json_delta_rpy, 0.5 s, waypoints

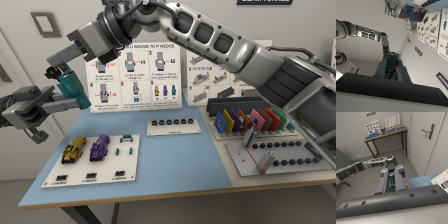R 450 181 308, 1 92 -39, 100 -1 -1, 15. L 441 175 217, -1 -99 13, 100 -1 0, 28. Base. Camera 127 -9 396, 80 -9 -59, -11 -99 0

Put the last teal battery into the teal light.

{"right": {"position": {"x": 0.0, "y": -9.3, "z": -5.3}, "rotation": {"roll": 13.7, "pitch": -0.2, "yaw": -0.1}, "grip": 0.00}, "left": {"position": {"x": -0.1, "y": -0.5, "z": 0.8}, "rotation": {"roll": 0.4, "pitch": -0.1, "yaw": 0.0}, "grip": 0.00}}
